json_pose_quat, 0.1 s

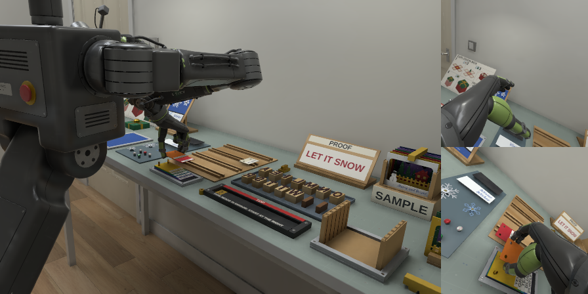R 383 -53 879, 2 -1 -100, 96 -27 2, 52, tips 15 12 125, 24 79 126, 7 79 125, -10 41 58, -22 41 52. L 495 152 1175, 51 -69 -51, -86 -43 -26, 96, tips 15 12 123, 21 -106 124, 4 -106 125, -13 -107 122, -28 -104 102. Base. Camera -461 -714 1229, 83 48 -30, 51 -86 4
{"right": {"position": [0.383, -0.053, 0.879], "rotation": [0.009, 0.796, 0.605, 0.006], "gripper": 0.052, "thumb": [0.015, 0.012, 0.125], "index": [0.024, 0.079, 0.126], "middle": [0.007, 0.079, 0.125], "ring": [-0.010, 0.041, 0.058], "little": [-0.022, 0.041, 0.052]}, "left": {"position": [0.495, 0.152, 1.175], "rotation": [0.153, 0.704, -0.510, 0.470], "gripper": 0.096, "thumb": [0.015, 0.012, 0.123], "index": [0.021, -0.106, 0.124], "middle": [0.004, -0.106, 0.125], "ring": [-0.013, -0.107, 0.122], "little": [-0.028, -0.104, 0.102]}, "base": [0.000, 0.000, 0.000]}

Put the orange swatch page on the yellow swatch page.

{"right": {"position": [0.359, -0.048, 0.877], "rotation": [0.008, 0.796, 0.606, 0.003], "gripper": 0.037, "thumb": [0.016, 0.020, 0.124], "index": [0.023, 0.076, 0.125], "middle": [0.006, 0.076, 0.125], "ring": [-0.010, 0.042, 0.058], "little": [-0.021, 0.041, 0.053]}, "left": {"rotation": [0.153, 0.705, -0.510, 0.469]}}
